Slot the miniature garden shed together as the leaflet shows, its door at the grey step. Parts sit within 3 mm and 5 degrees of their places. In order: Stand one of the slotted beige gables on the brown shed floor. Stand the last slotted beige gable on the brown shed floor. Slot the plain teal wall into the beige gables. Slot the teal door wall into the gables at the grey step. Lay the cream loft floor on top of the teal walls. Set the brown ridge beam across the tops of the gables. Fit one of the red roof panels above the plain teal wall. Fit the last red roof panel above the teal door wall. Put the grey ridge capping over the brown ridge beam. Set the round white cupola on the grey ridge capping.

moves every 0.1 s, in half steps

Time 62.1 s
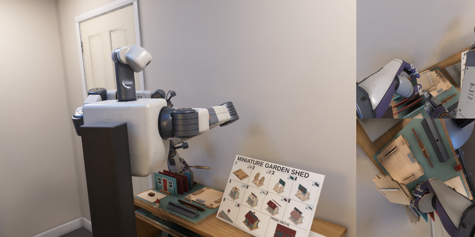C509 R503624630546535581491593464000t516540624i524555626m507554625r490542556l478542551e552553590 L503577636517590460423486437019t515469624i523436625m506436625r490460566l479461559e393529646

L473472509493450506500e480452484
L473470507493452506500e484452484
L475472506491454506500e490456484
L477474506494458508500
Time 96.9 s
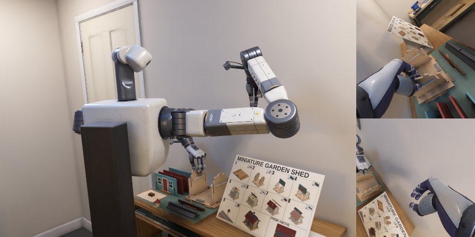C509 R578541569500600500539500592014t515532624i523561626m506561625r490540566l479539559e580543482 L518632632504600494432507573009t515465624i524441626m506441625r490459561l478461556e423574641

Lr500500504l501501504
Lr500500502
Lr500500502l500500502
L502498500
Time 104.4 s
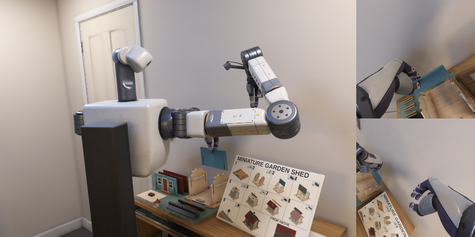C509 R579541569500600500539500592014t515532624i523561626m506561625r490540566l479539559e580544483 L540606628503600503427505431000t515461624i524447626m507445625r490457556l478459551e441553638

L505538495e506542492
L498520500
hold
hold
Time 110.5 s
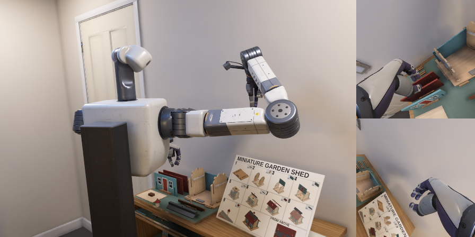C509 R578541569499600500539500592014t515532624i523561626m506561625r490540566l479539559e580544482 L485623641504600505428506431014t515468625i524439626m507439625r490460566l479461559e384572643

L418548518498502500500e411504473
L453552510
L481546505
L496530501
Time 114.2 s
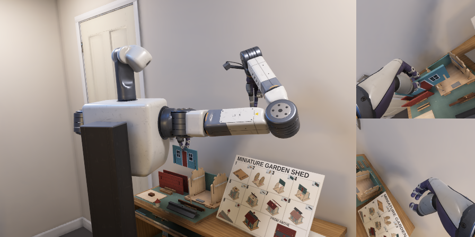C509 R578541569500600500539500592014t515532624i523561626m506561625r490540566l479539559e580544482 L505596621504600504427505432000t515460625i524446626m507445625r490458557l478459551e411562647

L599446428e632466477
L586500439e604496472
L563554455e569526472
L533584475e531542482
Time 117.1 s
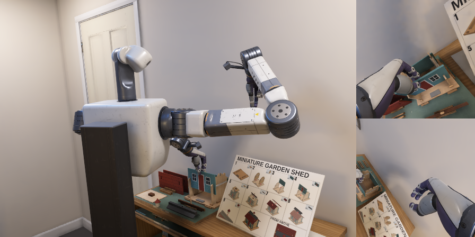C509 R578541569500600500539500592014t515532624i523561626m506561625r490540566l479539559e580544482 L521626609506600501429505430000t515460625i524446626m507445625r490458556l478459551e431576638

L500510498
L500508498
hold
hold
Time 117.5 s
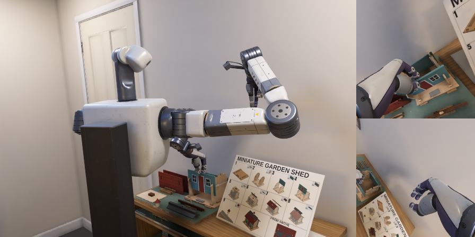C509 R578541569500600500539500592014t515532624i523561626m506561625r490540566l479539559e580544482 L521628608506600501429505430000t515460625i524446626m507445625r490458556l478459551e430577638

hold
L500516500
L500534500
L500546500
L500544502
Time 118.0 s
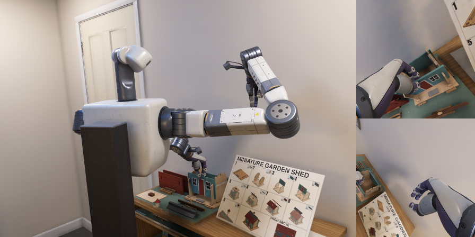C509 R578541569500600500539500592014t515532624i523561626m506561625r490540566l479539559e580544482 L521633609506600501429505430000t515460625i524446626m507445625r490458556l478459551e430580636

L500538500
L500526500e501508496
L500514498
L500504500
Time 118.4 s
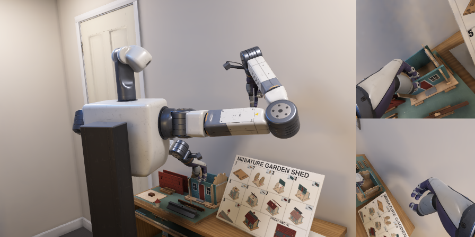C509 R578541569500600500539500592014t515532624i523561626m506561625r490540566l479539559e580544482 L521639609506600501429505430000t515460625i524446626m507445625r490458556l478459551e430583635

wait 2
L500502500t501491497i499505498m499504498
Lt499500500i500501500m500501500
Lt500502500i500498500m500498500
L500500500t500504500i500496500m500496500
Lt500506500i500492500m500493500r500501502l500501501
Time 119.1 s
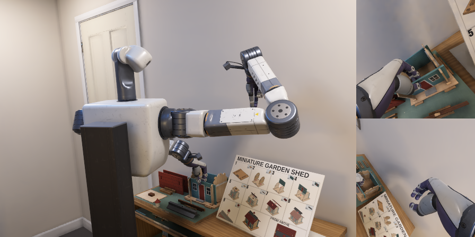C509 R578541569500600500539500592014t515532624i523561626m506561625r490540566l479539559e580544482 L521639609506600501429505430006t514464625i524443626m507442625r490458556l478459551e430583635

Lt501505499i500494499r500503503l501503503
Li500497499m500498500r500501506l501502505
Lt501501500r500501504
Li500501500r500500503
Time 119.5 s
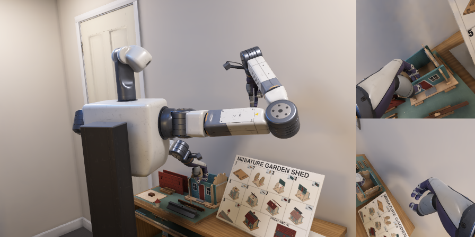C509 R578541569500600500539500592014t515532624i523561626m506561625r490540566l479539559e580544482 L521639609506600501429505430015t515468624i524438625m507439625r490460562l479461556e430583635

R500496500 L500496500t500499500r500500502l500500502
R500484500e500484502 L500484500t500499500r500500502e502482500
R500468500e500466500 L500466500r500500502l500500502e502464500
R500452500e501454504 L500450500r500500502e502452500
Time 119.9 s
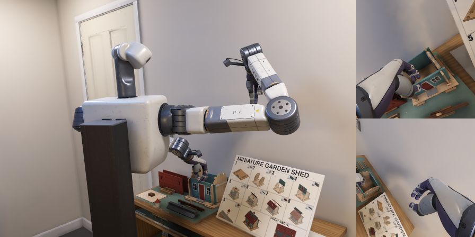C509 R578537569499600500539500592014t515532624i523561626m506561625r490540566l479539559e581541483 L521634609506600501429505430013t515467624i524439625m507439625r490460564l478461558e430579636

R500442498e505454511 L500444500r500500502l501500502e500450502
R500444498e505456511 L500446500e500452502
R500456500e501456504 L500456500l500500501e500456500
R500460502e500456498 L500458500e500458500
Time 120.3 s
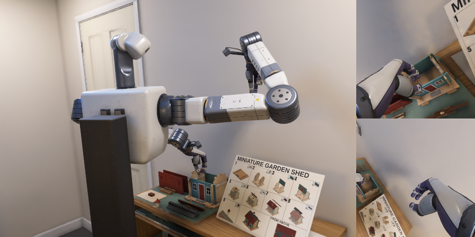C509 R578527569500600500539500592014t515532624i523561626m506561625r490540566l479539559e581532484 L521624609506600501429505430013t515467625i524439625m507439625r490460566l479461559e430570636

R500460500e500456498 L500460500e500458500
R500466500e496456491 L500466500e501462498
Re495468487 Le501476496
R500496500
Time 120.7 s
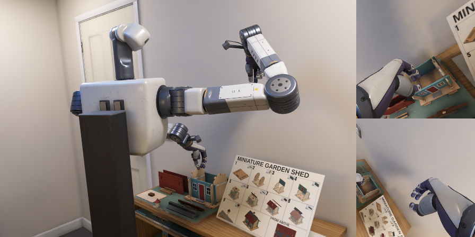C509 R578521569500600500539500592014t515532624i523561626m506561625r490540566l479539559e581524483 L521619609506600501429505430013t515467625i524439625m507439625r490460566l478461559e430563636

hold
hold
hold
hold
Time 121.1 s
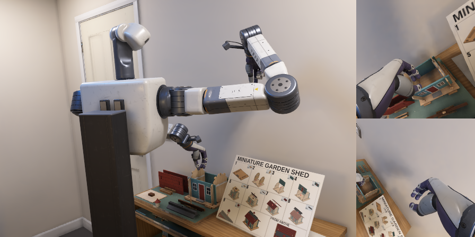C509 R578521569500600500539500592014t515532624i523561626m506561625r490540566l479539559e580524482 L521619609506600501429505430013t515467625i524439625m507439625r490460566l478461559e430563635

L473504509t500510500i500490500m500491500
L447512519500500502500
L413526532e417502523
L397538540499500502500e399500523
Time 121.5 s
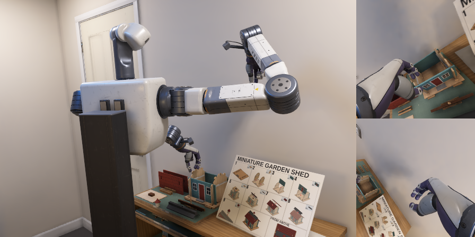C509 R578521569499600500539500592014t515532624i523561626m506561625r490540566l479539559e580524482 L509622613505600501429504430032t515476625i524430625m507430625r490460566l478461559e421563638

L383546544499500502500e383500519
L381550544e377498510
L381550544499502504500e377494502
L381552544e379490495
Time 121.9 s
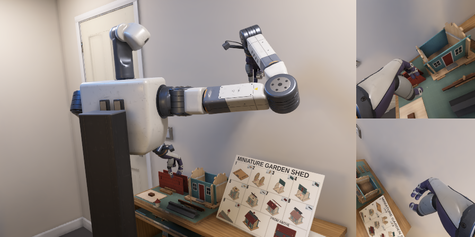C509 R578521569500600500539500592014t515532624i523561626m506561625r490540566l479539559e580524482 L486632622503600500428502430032t515477624i524429625m507430625r490460566l478461559e397563641

L381552544499502504500e382486488
L381552544e388484481
L389552542499500504500
L402554537
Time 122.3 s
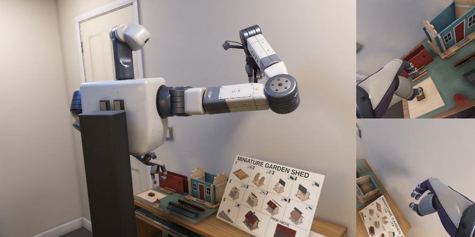C509 R578521569500600500539500592014t515532624i523561626m506561625r490540566l479539559e580524482 L464643631501600500428500430032t515477624i524429625m507430625r490460566l478461559e375560638

L423554530
L447554519500502502500
L471546509e489510490
L489534505
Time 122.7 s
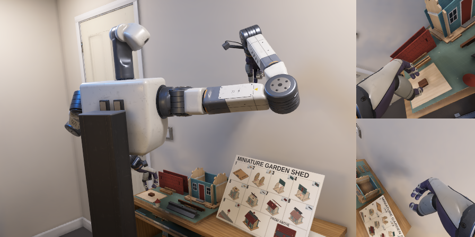C509 R578521569500600500539500592014t515532624i523561626m506561625r490540566l479539559e580524483 L454652635500600500428500431032t515477624i524429625m507430625r490460566l478461559e366561634

L498518500
hold
hold
hold
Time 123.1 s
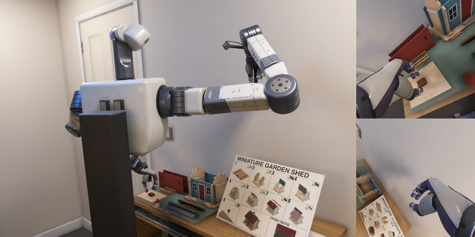C509 R578521569500600500539500592014t515532624i523561626m506561625r490540566l479539559e580524483 L454654635500600500428500431032t515477624i524429625m507430625r490460566l478461559e366562634

hold
hold
L502500501
hold
hold
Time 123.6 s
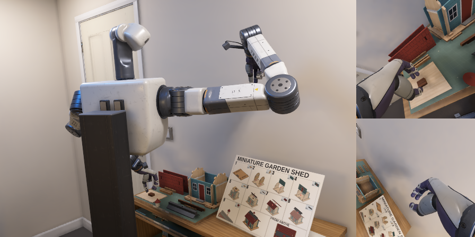C509 R578521569500600500539500592014t515532624i523561626m506561625r490540566l479539559e580524483 L454654635500600500428500431032t515477624i524429625m507430625r490460566l478461559e367562634

hold
L502516500
L502532501500498500500
L502536501
L500526500
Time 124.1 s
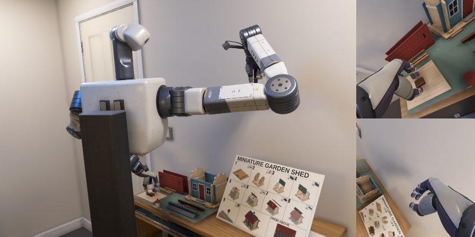C509 R578521569500600500539500592014t515532624i523561626m506561625r490540566l479539559e580524483 L454659635500600500428500430032t515477624i524429625m507430625r490460566l478461559e368565633

L500514500
hold
hold
hold
Lt500494500i500504500m500505500
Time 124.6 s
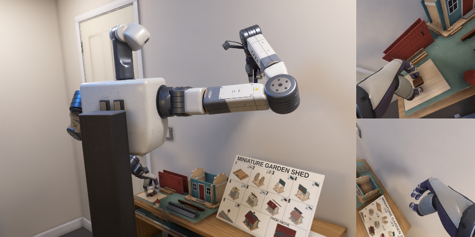C509 R578521569500600500539500592014t515532624i523561626m506561625r490540566l479539559e580524483 L454660635500600500428500430032t515477624i524429625m507430625r490460566l478461559e368566633

hold
Lt500494500i500504500m500505500
Lt500495500i500504500m500505500
Lt500496500i500504500m500505500
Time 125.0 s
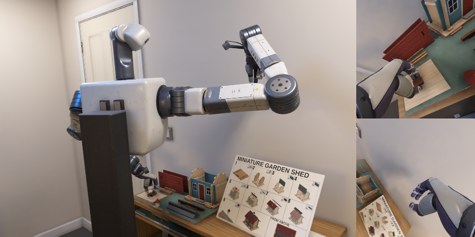C509 R578521569500600500539500592014t515532624i523561626m506561625r490540566l479539559e580524483 L454660635500600500428500430021t515471625i524434625m507435625r490460566l478461559e368566633

Lt500501500i500504500m499500500
Lm500499499
Lt501488497i499504499m500506498r500500499l501500499
Lt502476492i498508497m500511496r500500497l501500497
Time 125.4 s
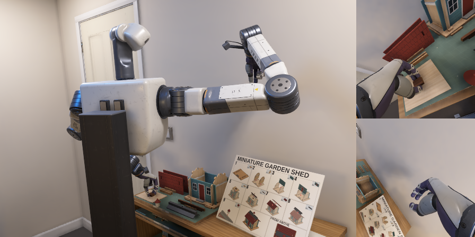C509 R578521569500600500539500592014t515532624i523561626m506561625r490540566l479539559e580524483 L454660635500600500428500430019t515471625i524437625m506437625r490460566l479461559e368566633

Lt503469488i498512496m499514494
Lm499514494r500500497l501500497
Lt503472489r500500497l501499497
hold
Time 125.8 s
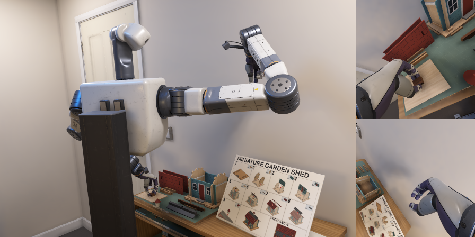C509 R578521569500600500539500592014t515532624i523561626m506561625r490540566l479539559e580524483 L454660635500600500428500430016t515468624i524437625m507437625r490460562l479461555e368566633

Lr500500497l500500498
Lr500500497l500500498
hold
L500486500
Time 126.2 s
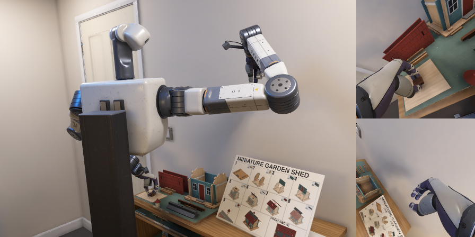C509 R578521569500600500539500592014t515532624i523561626m506561625r490540566l479539559e580524483 L454660635500600500428500430016t516468624i524437625m507437625r491460558l479460553e368566633

L500460500r500499498l500499499e490474509
L504424501e487454516
L514394497498500499500e486440520
L533380494496500499500r499499499l500499499e502440526
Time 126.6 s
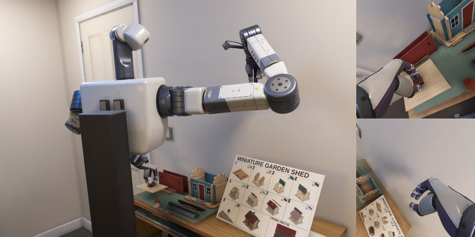C509 R578521569500600500539500592014t515532624i523561626m506561625r490540566l479539559e580524482 L456644635500600499428500430016t516468624i524437625m507437625r491459557l479460552e366559635

L561386487494500500500e531452533
L589404484491500498500e565466539
L611422481489500497500m499515493r500498499l500499500e590478539
L622440478487500497500e608488535
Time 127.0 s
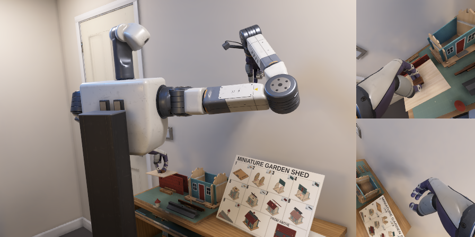C509 R578521569500600500539500592014t515532624i523561626m506561625r490540566l479539559e580524483 L474626631502600493428497430016t516468624i524437625m507437625r490458556l478458551e377551642

L630452476487500497500e618494528
L630462474487500497500e620496519
L632462475486500495500e622498509
L630464476486498495500e617500500
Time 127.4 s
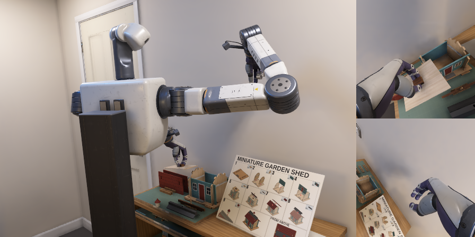C509 R578521569500600500539500592014t515532624i523561626m506561625r490540566l479539559e580524483 L496619626503599485428492431016t516468624i524437625m507437625r490457556l478458551e401550646

L630464476488498495500e615498492
L628468476489498497500e612494486
L620476478489500497500e606500478
L598498482491500496500e584510475
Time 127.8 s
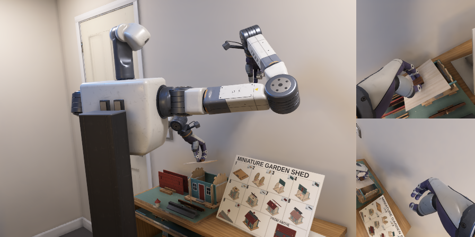C509 R578521569500600500539500592014t515532624i523561626m506561625r490540566l479539559e580524483 L524613620505597476428487431016t516468624i524437625m507437625r490457556l478458551e423549643

L565528486493500498500
L533546494
L512544499
L502528500
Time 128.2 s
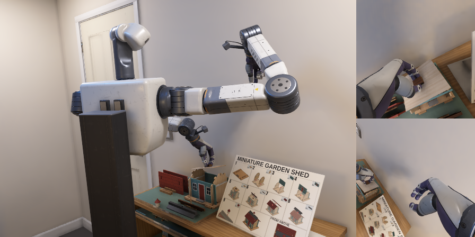C509 R578521569500600500539500592014t515532624i523561626m506561625r490540566l479539559e580524483 L531620618506596474428486432016t516468624i524437625m507437625r490457556l478458551e431554638

L498514500500500498500
hold
hold
hold
L497512503500500498500
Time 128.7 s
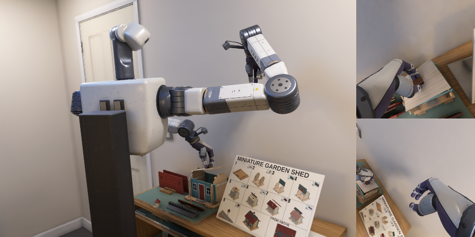C509 R578521569500600500539500592014t515532624i523561626m506561625r490540566l479539559e580524483 L531621618507596473428486432016t516468624i524437625m507437625r490457556l478458551e431555638

L495526505498502499500
L495538505500504502500
L500536500503504505500
L503530495511502512500e530498488
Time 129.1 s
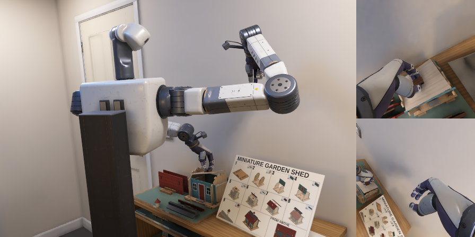C509 R578521569500600500539500592014t515532624i523561626m506561625r490540566l479539559e580524483 L530627619505596473427485433016t516468624i524437625m507437625r490457556l478458551e431558637

L507520494518502516500e542490485
L507512496519504518500e541500482
L505512495516504516500e530518478
L503510495512502514500e520522481
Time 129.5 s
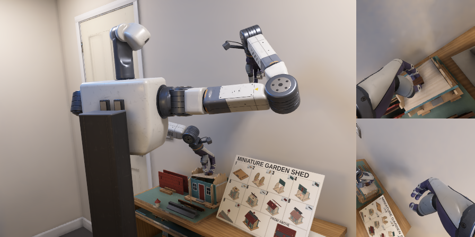C509 R578521569500600500539500592014t515532624i523561626m506561625r490540566l479539559e580524482 L531630618495599483427485433016t516468624i524437625m507437625r490457556l478458551e438559633

L501506498508502508500e515516486
L500502500505500503500
hold
hold
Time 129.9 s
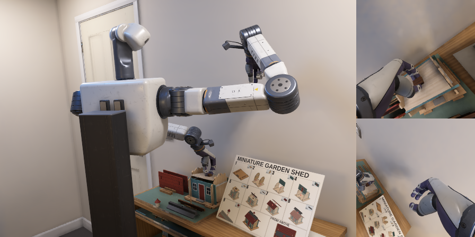C509 R578521569500600500539500592014t515532624i523561626m506561625r490540566l479539559e580524483 L531632618491599489428486433016t516468624i524437625m507437625r490457556l478458551e439561632

hold
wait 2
L500502500
hold
hold
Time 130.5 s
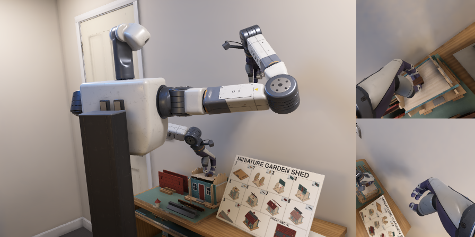C509 R578521569500600500539500592014t515532624i523561626m506561625r490540566l479539559e580524483 L531632618491599489428486433016t516468624i524437625m507437625r490457556l478458551e439561631

L500500498
hold
hold
L500502500500500502500
L500506502t503473490m498516493e499512494
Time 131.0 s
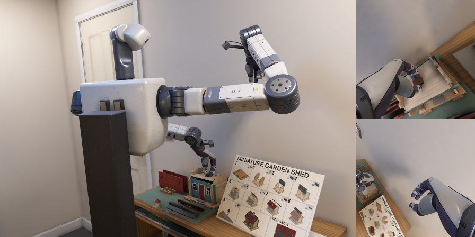C509 R578521569500600500539500592014t515532624i523561626m506561625r490540566l479539559e580524483 L531632618490599489428485433016t516468624i524437625m507437625r490457556l478458551e440561631

L500508502502500500500e496522491
L500508502503500497500e490526492
L500508500506500492500e486528493
L497510497512500489500e479538489
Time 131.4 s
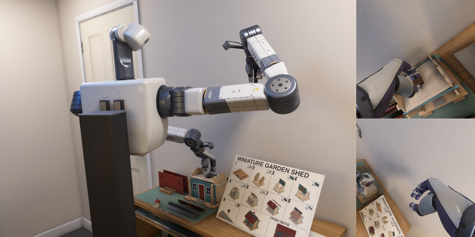C509 R578521569500600500539500592014t515532624i523561626m506561625r490540566l479539559e580524483 L531634618493599492427490432016t516469625i524437625m505438625r490457556l478458551e438566630

L497510497513500486500e477538489
L495510497512500489500
L497508497506500492500
hold
